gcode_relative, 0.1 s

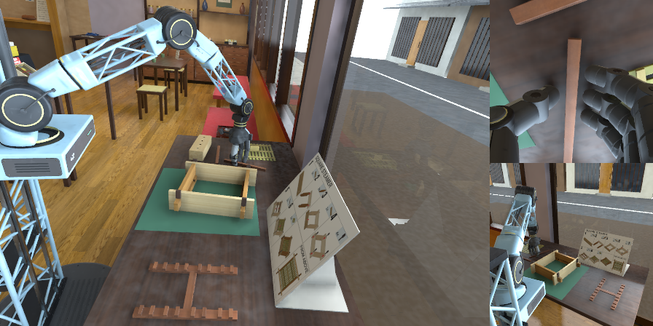R 773 329 23, 0 -1 -100, 52 85 -1, 27, tips 0 -26 176, 30 24 178, 0 24 178, -30 24 178. Camera 479 -937 663, 23 86 -45, 97 -21 9

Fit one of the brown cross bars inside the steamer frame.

G91 G1 X0.0 Y0.0 Z0.0 A0.0 B0.0 C0.0 S19.5
M100 (thumb) 0.0 2.0 0.0
M100 (index) 0.0 -1.0 0.0
M100 (middle) 0.0 -1.0 0.0
M100 (ring) 0.0 -1.0 0.0
